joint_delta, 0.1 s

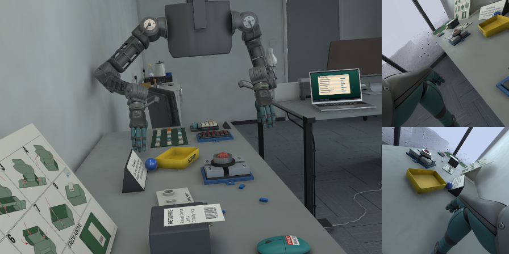R joints 22 48 -42 95 27 -52 41, 560 -301 40, 0 0 -100, 100 0 0, 96, tips 15 -12 123, 21 106 124, 4 106 125, -13 107 122. L joints -4 17 -15 115 2 -71 22, 475 201 66, 0 0 -100, -100 0 0, 96, tips 15 12 123, 21 -106 124, 4 -106 125, -13 -107 122. Torso joints 434. Base. Camera 1954 -174 391, -98 5 -21, 6 99 -8

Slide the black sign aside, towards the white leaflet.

R501499500499500500499500 L501500500499500500500500 B508500500
